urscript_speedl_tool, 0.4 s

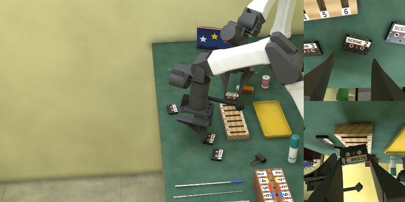R 234 1010 1448, -15 66 -73, 98 22 0, 49. L 132 1040 1280, -11 99 6, -29 3 -96, 68. Camera 1079, -3 58 81, 100 4 0

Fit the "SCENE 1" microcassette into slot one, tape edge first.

speedl(in_tool([0.000, 0.000, 0.001, 0.00, 0.00, 0.00]), a=5) # right
rq_move(104) # right
speedl(in_tool([0.003, 0.007, 0.012, -0.05, -0.03, 0.05]), a=5) # left
rq_move(24) # left
